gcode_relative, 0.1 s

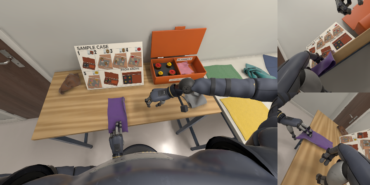R 375 -131 953, 3 14 -99, 17 97 14, 28, tips 15 25 124, 23 68 125, 6 69 125, -10 40 66, -22 39 60. L 296 85 815, 82 0 -57, -57 0 -82, 96, tips 15 9 124, 24 -103 125, 6 -103 125, -10 -40 66, -21 -39 59. Base. Head -8 58. Camera 118 -10 1526, 52 -7 -85, -14 -99 0

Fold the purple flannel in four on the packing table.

T1 G91 G1 X0.0 Y0.0 Z0.0 A0.0 B0.0 C0.0 S28.3
T2 G91 G1 X0.0 Y0.0 Z0.0 A0.0 B0.0 C0.0 S93.8
T2 M100 (index) 0.0 1.0 0.2
